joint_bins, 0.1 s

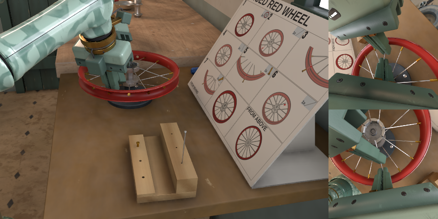R joints 92 -4 -69 69 -136 105 130, 541 131 76, 3 34 -94, 100 -7 0, 3. L joints 93 61 -81 121 -122 62 116, 543 168 81, 45 -48 -75, -79 18 -59, 0. Torso joints 224. Base. Camera 806 -490 406, -19 84 -50, 97 24 3

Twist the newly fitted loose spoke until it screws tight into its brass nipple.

128 128 128 128 128 128 128 0 128 130 125 131 122 120 132 24 128 128 128 128
